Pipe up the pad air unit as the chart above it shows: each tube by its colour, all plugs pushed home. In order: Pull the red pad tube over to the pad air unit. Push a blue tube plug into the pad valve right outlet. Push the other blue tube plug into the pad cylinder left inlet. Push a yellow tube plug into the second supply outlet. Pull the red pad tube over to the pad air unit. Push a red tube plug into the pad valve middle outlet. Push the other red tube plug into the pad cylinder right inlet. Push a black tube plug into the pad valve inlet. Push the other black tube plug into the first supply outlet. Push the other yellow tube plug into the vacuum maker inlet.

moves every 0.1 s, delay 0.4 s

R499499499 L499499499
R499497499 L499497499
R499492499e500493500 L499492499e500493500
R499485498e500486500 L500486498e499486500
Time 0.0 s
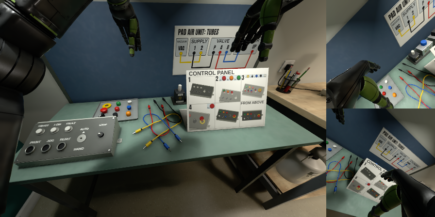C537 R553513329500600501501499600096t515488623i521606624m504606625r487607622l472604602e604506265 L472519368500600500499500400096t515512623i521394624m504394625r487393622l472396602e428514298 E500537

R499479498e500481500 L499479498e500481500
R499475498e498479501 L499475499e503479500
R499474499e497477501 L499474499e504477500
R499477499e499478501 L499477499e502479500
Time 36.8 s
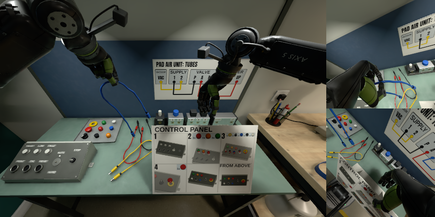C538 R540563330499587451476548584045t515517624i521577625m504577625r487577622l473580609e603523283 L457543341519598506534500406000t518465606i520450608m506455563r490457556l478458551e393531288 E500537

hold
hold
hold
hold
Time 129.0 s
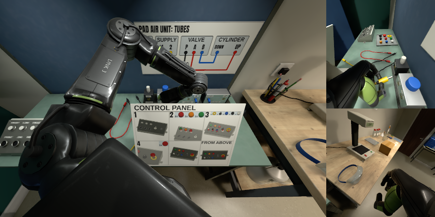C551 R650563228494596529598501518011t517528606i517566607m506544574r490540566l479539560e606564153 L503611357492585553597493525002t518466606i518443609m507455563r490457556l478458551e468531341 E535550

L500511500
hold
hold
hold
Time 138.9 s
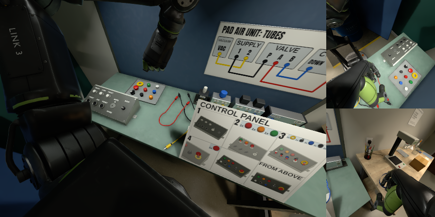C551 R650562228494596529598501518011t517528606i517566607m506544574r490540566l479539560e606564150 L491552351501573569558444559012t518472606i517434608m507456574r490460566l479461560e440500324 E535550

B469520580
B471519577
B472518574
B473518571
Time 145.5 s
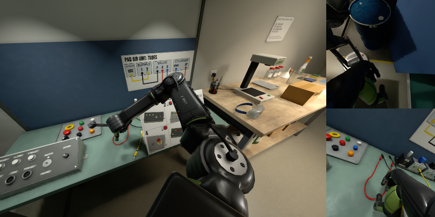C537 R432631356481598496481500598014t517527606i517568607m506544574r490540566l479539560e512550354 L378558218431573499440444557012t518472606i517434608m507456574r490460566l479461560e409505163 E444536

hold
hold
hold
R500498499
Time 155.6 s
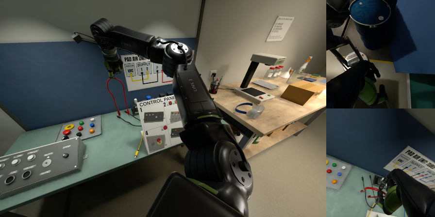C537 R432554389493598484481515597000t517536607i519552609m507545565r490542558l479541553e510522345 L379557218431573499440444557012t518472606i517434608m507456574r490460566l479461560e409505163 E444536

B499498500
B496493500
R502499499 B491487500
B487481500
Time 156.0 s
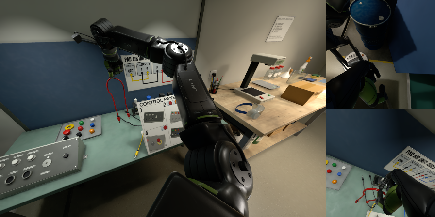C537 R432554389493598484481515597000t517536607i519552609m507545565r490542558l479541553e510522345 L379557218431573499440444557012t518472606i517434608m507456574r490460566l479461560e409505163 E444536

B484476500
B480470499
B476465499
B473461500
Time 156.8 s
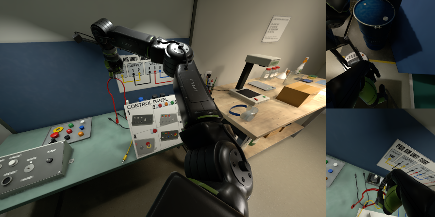C537 R433554389494598484481515597000t517536607i519552609m507545565r490542558l479541553e511522346 L379557218431573499440444557012t518472606i517434608m507456574r490460566l479461560e409505163 E444536

B462443499
B461443499
B460441500
B460441500
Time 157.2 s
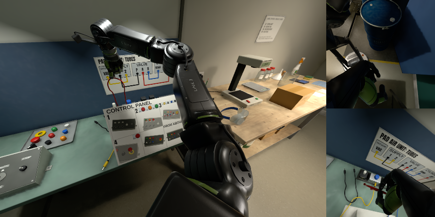C537 R432554389494598484481515597000t517536607i519552609m507545565r490542558l479541553e511522346 L379557218431573499440444557012t518472606i517434608m507456574r490460566l479461560e409505163 E444536

B460441499
B461442499
B462444499
B463446499
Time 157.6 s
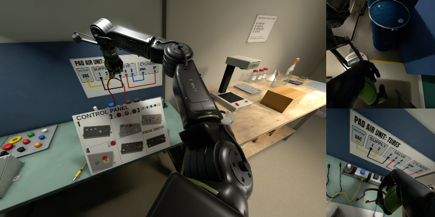C537 R432554389493598484481515597000t517536607i519552609m507545565r490542558l479541553e510522345 L379557218431573499440444557012t518472606i517434608m507456574r490460566l479461560e409505163 E444536

B466449499
B468452500
B469455500
B472460500
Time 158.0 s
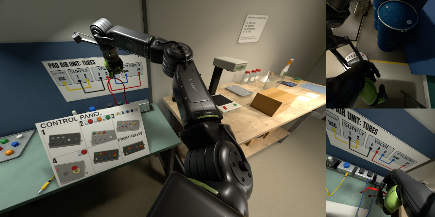C537 R432554389493598484481515597000t517536607i519552609m507545565r490542558l479541553e510522345 L378557218431573499440444557012t518472606i517434608m507456574r490460566l479461560e408505163 E444536

B476465499
B480469499
B483474500
B487480500
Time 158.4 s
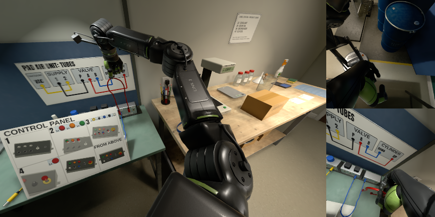C537 R432554389493598484481515597000t517536607i519552609m507545565r490542558l479541553e510522345 L378557218431573499440444557012t518472606i517434608m507456574r490460566l479461560e408505163 E444536

B491487500
B494492500
hold
hold
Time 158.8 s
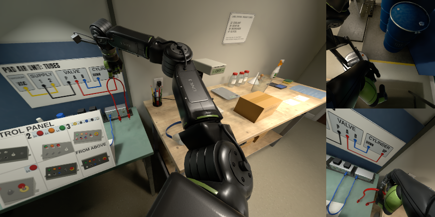C537 R432554388493598484481515597000t517536607i519552609m507545565r490542558l479541553e509522345 L378557218431573499440444557012t518472606i517434608m507456574r490460566l479461560e408505163 E444536

hold
hold
hold
hold
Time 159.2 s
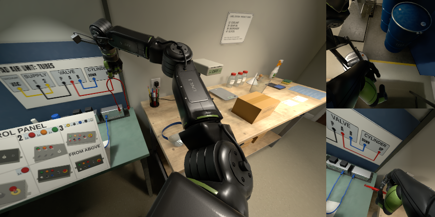C537 R432554388493598484481515597000t517536607i519552609m507545565r490542558l479541553e509522345 L378557218431573499440444557012t518472606i517434608m507456574r490460566l479461560e408505163 E444536

hold
hold
hold
hold
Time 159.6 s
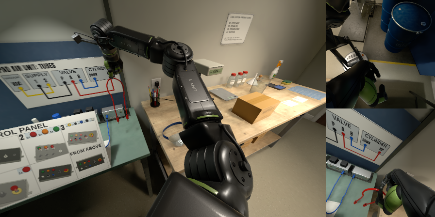C537 R432554389494598484481515597000t517536607i519552609m507545565r490542558l479541553e511522345 L379557218431573499440444557012t518472606i517434608m507456574r490460566l479461560e409505163 E444536

hold
hold
hold
hold
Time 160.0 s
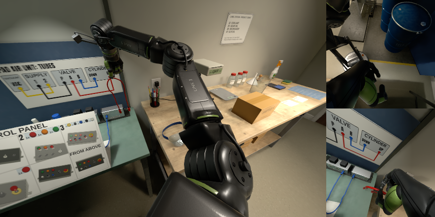C537 R432554389493598484481515597000t517536607i519552609m507545565r490542558l479541553e510522345 L378557218431573499440444557012t518472606i517434608m507456574r490460566l479461560e409505163 E444536

hold
hold
hold
hold
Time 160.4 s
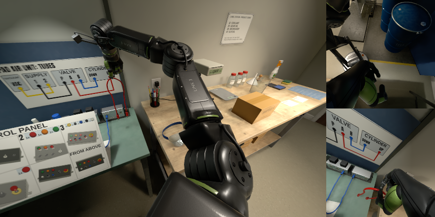C537 R432554389493598484481515597000t517536607i519552609m507545565r490542558l479541553e510522345 L379557218431573499440444557012t518472606i517434608m507456574r490460566l479461560e409505163 E444536

hold
hold
hold
hold
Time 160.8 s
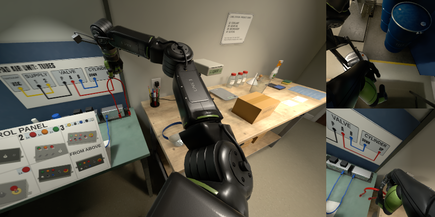C537 R432554389493598484481515597000t517536607i519552609m507545565r490542558l479541553e510522345 L379557218431573499440444557012t518472606i517434608m507456574r490460566l479461560e409505163 E444536

hold
hold
hold
hold
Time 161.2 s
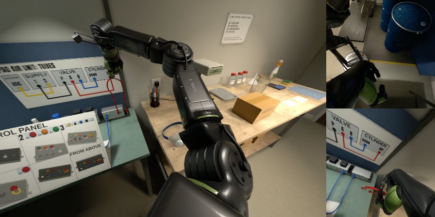C537 R432554389493598484481515597000t517536607i519552609m507545565r490542558l479541553e510522345 L379557218431573499440444557012t518472606i517434608m507456574r490460566l479461560e409505163 E444536

hold
hold
hold
hold
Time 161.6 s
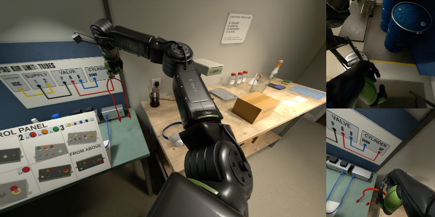C537 R432554389493598484481515597000t517536607i519552609m507545565r490542558l479541553e510522345 L379557218431573499440444557012t518472606i517434608m507456574r490460566l479461560e409505163 E444536

hold
hold
hold
hold
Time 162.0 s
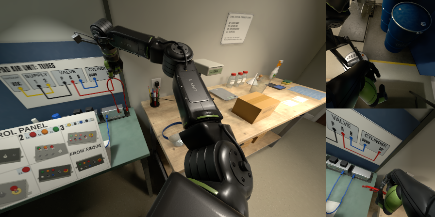C537 R432554389493598484481515597000t517536607i519552609m507545565r490542558l479541553e510522345 L379557218431573499440444557012t518472606i517434608m507456574r490460566l479461560e409505163 E444536

hold
hold
hold
hold
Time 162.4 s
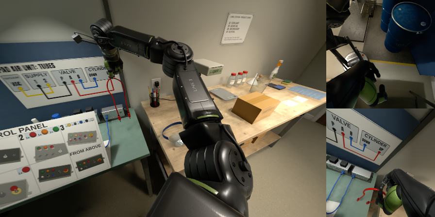C537 R432554389493598484481515597000t517536607i519552609m507545565r490542558l479541553e510522345 L379557218431573499440444557012t518472606i517434608m507456574r490460566l479461560e409505163 E444536

hold
R500501500
R498505503500499500500
R496509506500497500500 L501499499
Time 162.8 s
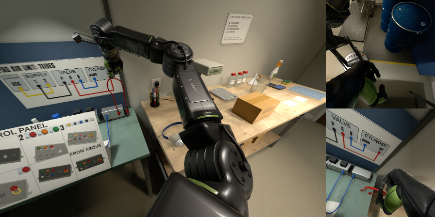C537 R432554389493598484481515597000t517536607i519552609m507545565r490542558l479541553e510522345 L379557218431573499440444557012t518472606i517434608m507456574r490460566l479461560e409505163 E444536

R494513508500497501500
R493515510500497500500
R493517510500496500500i501495497
R495519504500496501500
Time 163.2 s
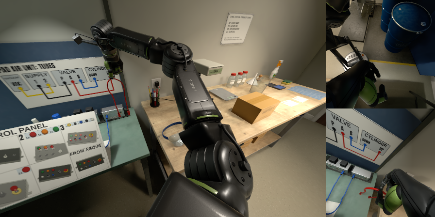C537 R432555390494598484480515597000t517536607i519552609m507545565r490542558l479541553e510523346 L378557218431573499440444557012t518472606i517434608m507456574r490460566l479461560e409505163 E444536

R499521498501497501500
R505524488501498501500
R510528478501498502500
R513530472502498502500
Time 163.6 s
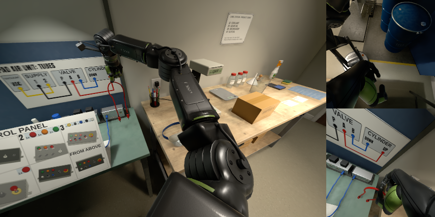C537 R428563394495598483475515596000t517536607i519552609m507545565r490542558l479541553e506527346 L379557218431573499440444557012t518472606i517434608m507456574r490460566l479461560e409505163 E444536

R513530470
R512532470500499501500
R512535471500498502500
R512535472500498502500e517510503
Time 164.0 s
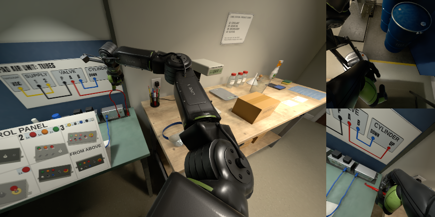C537 R430574390494598484471514595000t517536607i519552609m507545565r490542558l479541553e514531350 L379557218431573499440444557012t518472606i517434608m507456574r490460566l479461560e409505163 E444536

R513535473500498502500
R512534473500498502500
R512535473499498502500
R512535474
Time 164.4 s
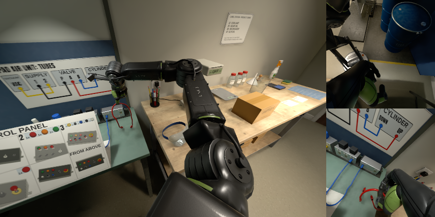C537 R435589377491599485468511594000t517536607i519552609m507545565r490542558l479541553e524536352 L379557218431573499440444557012t518472606i517434608m507456574r490460566l479461560e409505163 E444536

R511536474500499502500
R510536474500498502500
R511536475
R511537476499499501500
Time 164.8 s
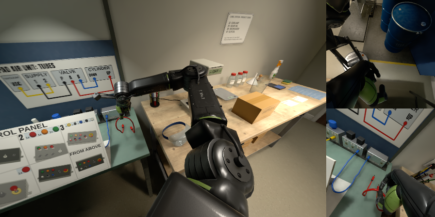C537 R440605366489598485465510593000t517536607i519552609m507545565r490542558l479541553e530541353 L378557218431573499440444557012t518472606i517434608m507456574r490460566l479461560e408505163 E444536

R510536476
R510535477500499501500
R510532479500498501500
R508524484
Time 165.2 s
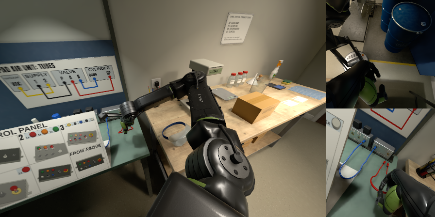C537 R444621355487598484463510592000t517536607i519552609m507545565r490542558l479541553e532548354 L378557218431573499440444557012t518472606i517434608m507456574r490460566l479461560e408505163 E444536

R505515489
R502507494500500501500
hold
hold
